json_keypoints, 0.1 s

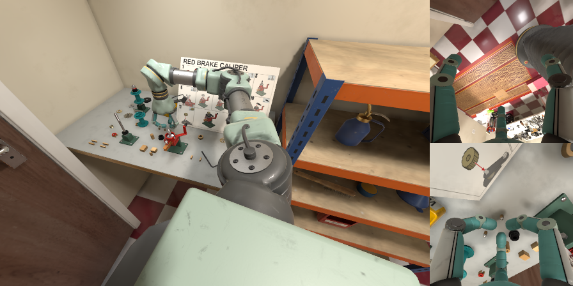R 455 -519 34, 0 0 -100, -28 96 0, 18, tips 0 -17 133, 14 8 132, -15 9 132. L 326 357 242, 0 0 -100, 0 -100 0, 142, tips 0 82 147, 71 -41 147, -71 -41 147. Base. Head -68 46. Camera 54 -76 503, 26 -65 -72, -93 -37 0
{"right": {"points": [455.7, -519.4, 154.1, 460.7, -537.4, 34.1, 450.1, -500.5, 34.2], "thumb": [0.0, -17.3, 132.6], "index": [14.4, 8.4, 132.3], "middle": [-15.4, 8.7, 132.0]}, "left": {"points": [326.0, 356.5, 361.7, 326.4, 275.8, 241.4, 326.4, 437.9, 241.9], "thumb": [0.0, 82.0, 146.6], "index": [71.1, -41.1, 146.5], "middle": [-71.1, -41.0, 146.5]}, "base": [0.0, 0.0, 0.000], "head": [-1.192, 0.800]}

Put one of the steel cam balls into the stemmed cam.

{"right": {"points": [454.5, -519.7, 131.7, 458.9, -535.8, 11.6, 449.4, -502.7, 11.8], "thumb": [0.0, -16.3, 132.6], "index": [13.4, 7.4, 132.3], "middle": [-14.4, 8.7, 132.0]}, "left": {"points": [326.2, 356.4, 361.7, 326.4, 275.7, 241.4, 326.5, 437.8, 241.9]}, "head": [-1.190, 0.800]}
